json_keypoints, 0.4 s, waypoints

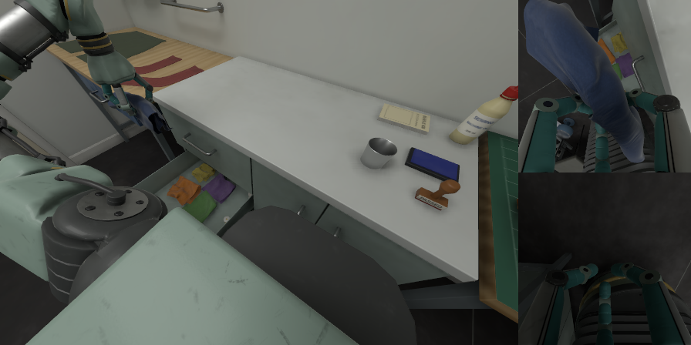R 132 -418 -20, 0 0 -100, -87 50 0, 24, tips 0 -20 147, 18 10 146, -17 10 147. L 260 603 474, 0 -1 -100, 100 -5 0, 24, tips 0 25 135, 13 -13 131, -12 -12 131. Base. Head 34 52. Camera 84 43 763, 51 35 -79, 57 -82 0
{"right": {"points": [131.8, -418.5, 99.6, 151.1, -429.4, -20.4, 112.8, -407.4, -20.4], "thumb": [0.0, -20.2, 146.7], "index": [17.7, 9.6, 146.3], "middle": [-17.1, 10.4, 146.7]}, "left": {"points": [260.7, 603.8, 594.2, 282.4, 601.9, 474.2, 238.3, 604.2, 474.3], "thumb": [0.0, 25.2, 134.8], "index": [12.9, -12.8, 130.7], "middle": [-11.8, -12.1, 130.6]}, "base": [0.0, 0.0, 0.000], "head": [0.601, 0.902]}

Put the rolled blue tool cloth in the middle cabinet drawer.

{"right": {"points": [131.9, -418.5, 99.6, 151.1, -429.4, -20.4, 112.9, -407.4, -20.4], "thumb": [0.0, -20.0, 146.7], "index": [18.2, 10.2, 146.8], "middle": [-16.9, 10.4, 146.7]}, "left": {"points": [187.4, 592.4, 448.1, 191.3, 591.5, 327.3, 162.1, 593.0, 329.9], "thumb": [0.0, 12.5, 127.9], "index": [9.5, -5.1, 127.0], "middle": [-8.7, -4.9, 127.2]}}
